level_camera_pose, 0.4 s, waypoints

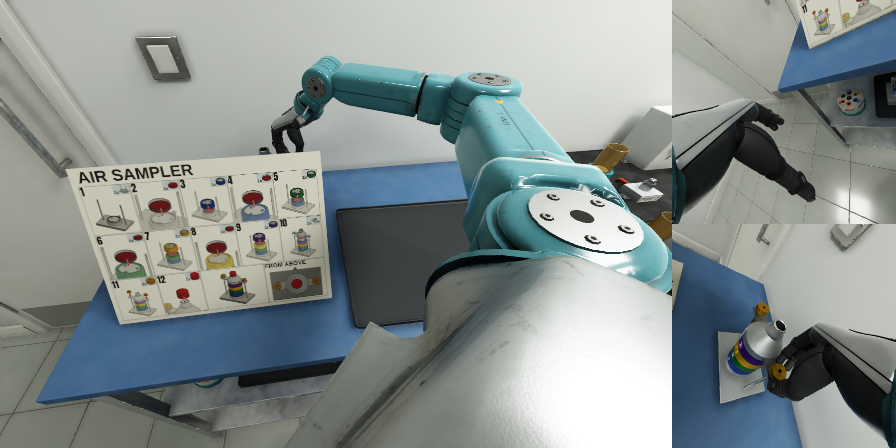R -117 363 595, 1 100 0, -83 0 56, 26, tips 15 26 124, 21 68 126, 4 67 125. L -353 469 -57, 5 100 -4, 79 -6 -61, 96, tips 15 12 123, 21 -106 124, 4 -106 125. Base. Head -53 46. Camera 1361, 0 72 70, 100 0 0
R471591399501600500417500556026t500500500i500500500m500500500 L412617236505600496579494439096t500500500i500500500m500500500 B500500500 E500500

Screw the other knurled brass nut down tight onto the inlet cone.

R471591399501600500418500557006t500504499i500494500m501495500
